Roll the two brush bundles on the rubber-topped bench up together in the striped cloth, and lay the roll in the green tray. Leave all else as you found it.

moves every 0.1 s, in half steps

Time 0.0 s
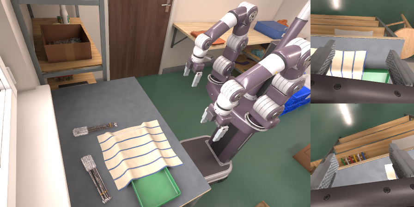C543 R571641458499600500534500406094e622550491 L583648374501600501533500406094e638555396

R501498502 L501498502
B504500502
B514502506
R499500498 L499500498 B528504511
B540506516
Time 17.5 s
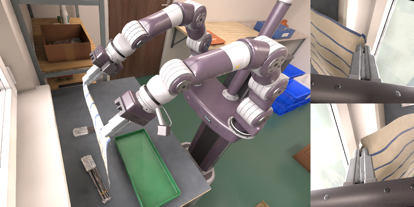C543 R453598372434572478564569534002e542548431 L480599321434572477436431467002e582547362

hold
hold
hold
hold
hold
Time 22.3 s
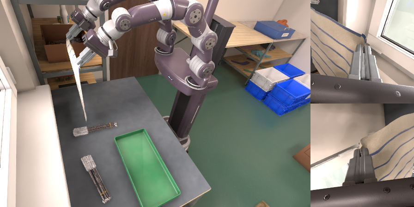C543 R412599450434572478564569533002e501548509 L439599399434572477436431467002e541547439

R498512508 L498512505500500500500
R494528513 L494528510
R489550520502500499500 L489550518501500497500
R486568528502500496500 L489568525502498496500
R499578535505500493500 L499578531505498493500
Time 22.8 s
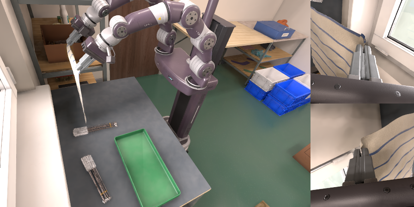C543 R409609454435573479565568534002e499549509 L436609402435573478435432466002e537550439

R517576538507500489500 L517578534505498488500
R543568540509500483500 L541570536507498484500
R563564542510500478500 L563562538511500480500
R575560543512500477500 L575560538513500474500
R578560541513500474500 L576560537513500474500
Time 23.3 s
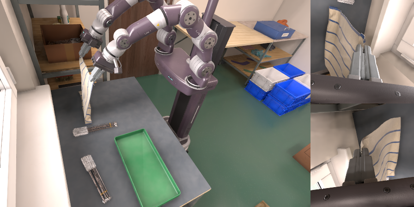C543 R421628464448584485575553540002e500549511 L447628412448584484426446461002e538550441

R578560541515500473500 L576562537513500474500
R578562541515500473500 L576562537516500475500
R578562541515500473500 L577562539517502474500
R577562539515502473500 L576562537518502476500
R577564539515500473500 L576562537519502477500
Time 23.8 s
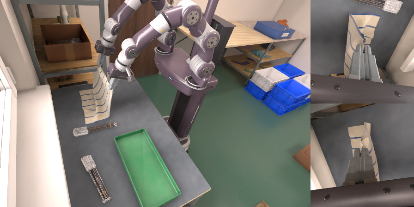C543 R439644474467594495584532545002e501548512 L465643422466594496416468456002e540550442

R576564540513500474500 L576562537519502477500
R575564538512500477500 L574564536519502480500
R571566536510500481500 L571566536519500485500
R569570537509500483500 L568568535519500489500
R568570535508500486500 L567568533518502492500
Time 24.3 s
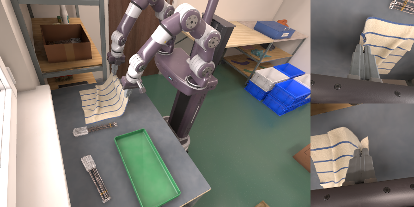C543 R460664485488599506588508547002e499552509 L486663433482597515412491453002e539554440

R565568534506500487500 L566566531519502494500
R564568532502500487500 L564566532519500494500
R560568528495500487500 L562568532514500497500
R554564527486500487500 L558568529511500499500
R545552523480500489500 L548558523505500502500
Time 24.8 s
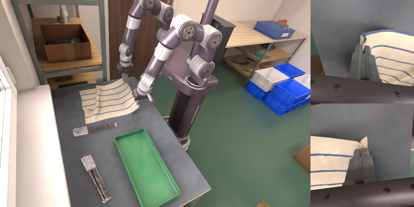C543 R476683493500600504588498547002e494560506 L502681441486594530412502453002e538564436

R535540517479500491500 L539546519
R528534516483500494500 L533540518499500503500
R527530515487500498500 L532534516
R528524512492500498500 L526524513
R521516509 L519514510
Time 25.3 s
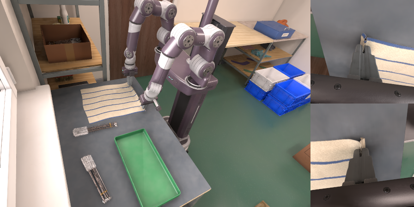C543 R483692497505599491588500547002e495568513 L511692446484594530412500453002e540572437

R513508506500500500518 L513508506498500501518
R513504506 L513506506
R519506510500500500536 L517502509500500500534
R522506510 L519500510
R518504508 L517502509
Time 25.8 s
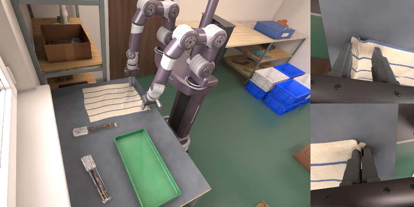C543 R487694499505599491589500547022e498569515 L514693447484594530412499453038e543573439

R509500504
R503496501 L504494502
R502482499 L504482502
R498462504 L502462496
R490444510 L502444487
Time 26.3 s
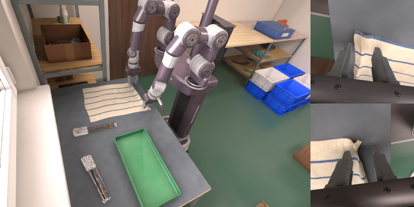C543 R487690500505599491588500547038e499565515 L515689448484594530412500453038e545569439

R480436518 L501436474
R468440525 L502438460
R465450527 L502448455
R472466523 L502464462
R482480517 L502478476
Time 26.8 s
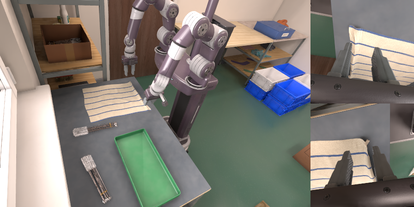C543 R480676505505599490588500547038e499553522 L516675438483594530412500453038e550557436

R493490508
hold
hold
hold
hold
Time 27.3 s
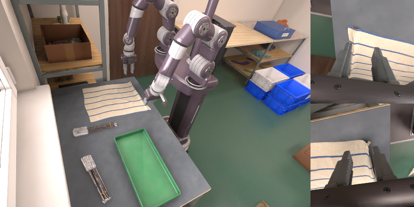C543 R479675506505599491588500547038e499553523 L516674437484594530412500453038e550557436

L489500493499492498532
L471500482497480495500
L450500469497466490500
L435502459496454489500
L424502451496446489500
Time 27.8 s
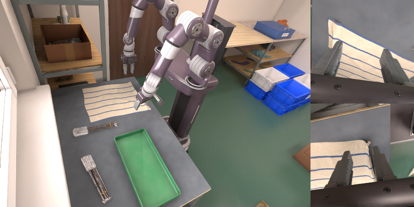C543 R479675506505599491588500547038e499553523 L506675430484596524426504433070e543558433

L419502447496442489500
L417502446495440491500
L417502446494440494500
L417500446494440494500
L417500446494440494500
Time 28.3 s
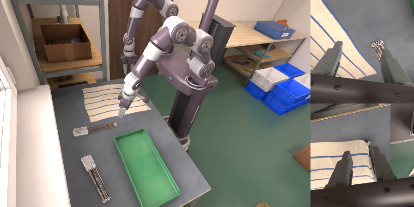C543 R479675506505599491588500547038e499552523 L483676416484598511473506404070e529563429

L417502446494440497500
L417502446493440499500
L419504447494440501500
L420510449495446503500
L427526452495458503500
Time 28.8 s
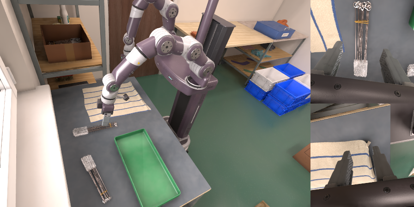C543 R479675506505599491588500547038e499552523 L460678401484599497527501404070e517576426

L437540458497472502500
L455542470498486501500
L474534483
L489518493
L498504497499500503500
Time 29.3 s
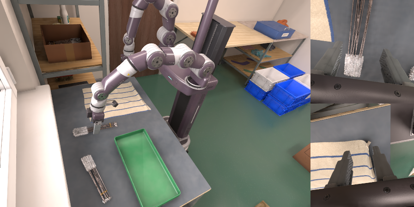C543 R479675506505599491588500547038e499552523 L449688394485599494539500408070e511592423

hold
hold
L499502507498500501496
L495506512
L493514516
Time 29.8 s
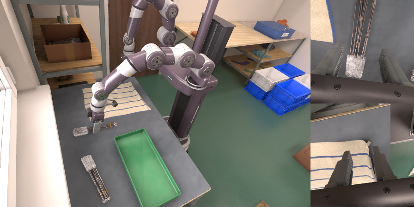C543 R479675506505599491588500547038e499552523 L449689395484598493540500408066e510592423

L495522515
L498524508
L499518503
hold
hold
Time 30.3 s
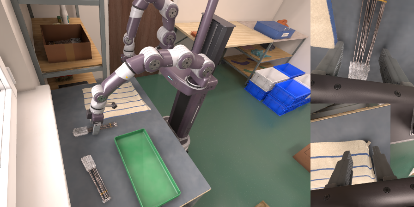C543 R479675506505599491588500547038e499552523 L447694397484598493539500408066e509596424

L503498501
hold
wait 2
L501498502501500502460
L501498502501500502460
L503498501500500500460
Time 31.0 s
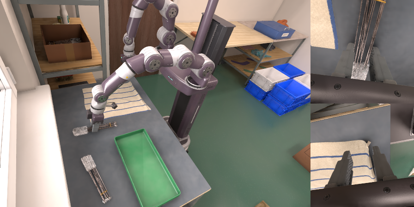C543 R479675506505599491588500547038e499552523 L447694397484598493539500408030e509596424

L503498501500500500469
hold
hold
L503488501
L503474505
L507454512500498500500
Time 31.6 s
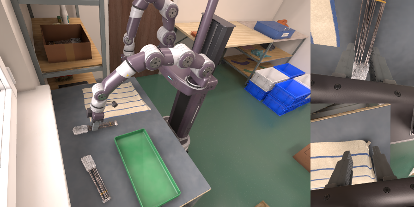C543 R479675506505599491588500547038e499552523 L448690398483598493540500408030e509594424

L510434522500494500500
L516432532500484500500
L521448545499470498500
L524470555502456499500
L527488560502446499500
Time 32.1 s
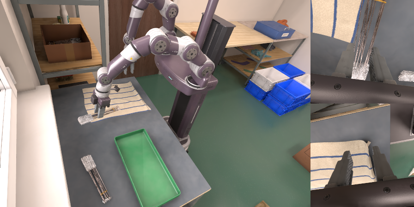C543 R479675506505599491588500547038e499552523 L452678409486598489563500422030e513579432

L530496566502440499500
L532498569502436499500
L534498573501436502500
L535500577501436502500
L537500580503436501500
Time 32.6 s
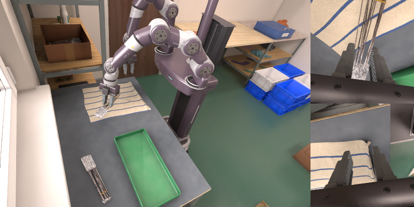C543 R479675506505599491588500547038e499552523 L460677426493598483594500465030e514573444

L537500580502436499500
L537500580502436499500
L537500580503438501500
L536506579503442501500
L535518574502450499500
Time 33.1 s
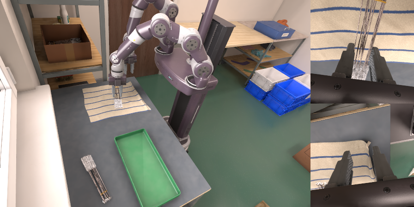C543 R479675506505599491588500547038e499552523 L470679450504598482596501527030e516571457

Re501500502 L528532562502462499500e487514533
L519548546503478501500
L511552528501490502500
L507548512
L505534504
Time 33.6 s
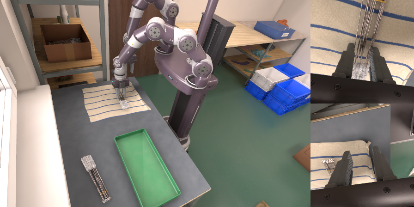C543 R479675506505599491588500547038e499553523 L474690459507598483591500541030e512578463

L503522501
L502512499
hold
hold
hold
L502500499503500501526
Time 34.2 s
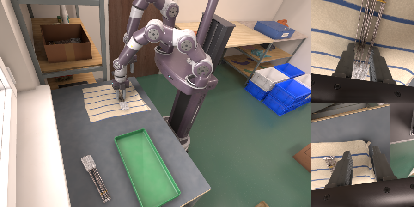C543 R479675507505599491588500547038e499553523 L474693459507598483591501541030e511580464

hold
hold
hold
L503496501
L502482499
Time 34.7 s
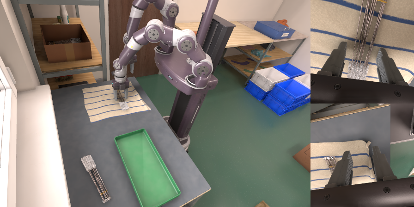C543 R479675506505599491588500547038e499553523 L474693459507598484591500541056e511580463

L502466496
L501446481
L499434462500502500460
L493442435497512499460
L488458415496524500460
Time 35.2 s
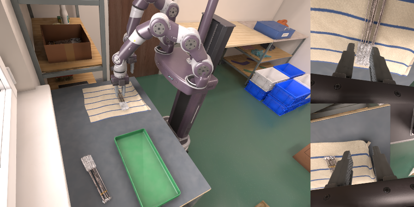C543 R479675507505599491588500547038e499553523 L473681453506599484592501539029e515571458

L486476407496542500484
L485488405493560499500
L485494405491570500500
L484496408488572500500
L485498409486574499500
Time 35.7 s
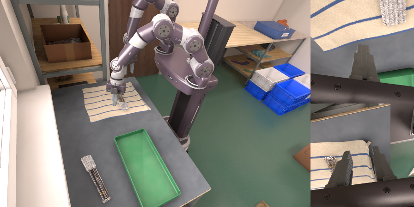C543 R479675506505599491588500547038e499553523 L469677426495597478599501484000e517568446

L485498409485574497500
L486498407482574496500
L484496408479574496500
L484496408476572495500
L485496409475572493500
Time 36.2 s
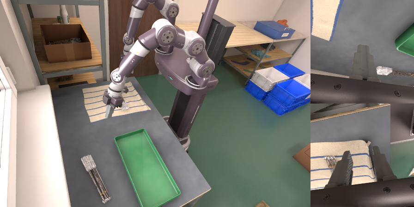C543 R479675506505599491588500547038e499553523 L465677403482594472571492430000e519570433

L485496409474570494500
L484496408473570492500
L484496408470568492500
L483494409467568491500
L483494409465568490500
